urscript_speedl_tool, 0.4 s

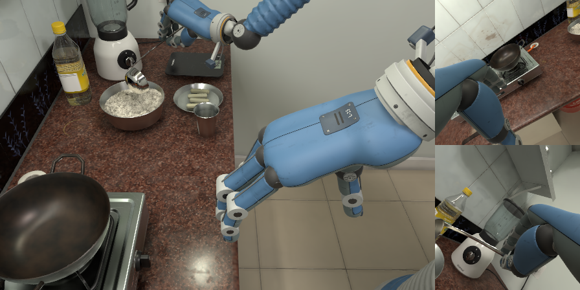R -159 547 1095, -49 69 53, -62 -71 35, 0, tips 26 60 197, 37 83 200, 7 84 199, -22 85 192. L 116 436 332, 0 100 0, 100 0 -1, 154, tips 27 17 196, 37 -167 198, 7 -168 200, -22 -169 194. Camera 749, 0 69 73, 100 -1 0

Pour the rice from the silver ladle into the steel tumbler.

speedl(in_tool([0.059, 0.082, -0.132, -0.14, -0.63, -0.31]), a=5) # right
rq_move(255) # right
set_thumb([0.000, 0.000, 0.000]) # right
set_index([0.000, 0.000, 0.000]) # right
set_middle([0.000, 0.000, 0.000]) # right
set_ring([0.000, 0.000, 0.000]) # right
speedl(in_tool([-0.001, 0.000, 0.000, 0.00, 0.00, 0.00]), a=5) # left
rq_move(0) # left
set_thumb([0.000, 0.000, 0.000]) # left
set_index([0.000, 0.000, 0.000]) # left
set_middle([0.000, 0.000, 0.000]) # left
set_ring([0.000, 0.000, 0.000]) # left
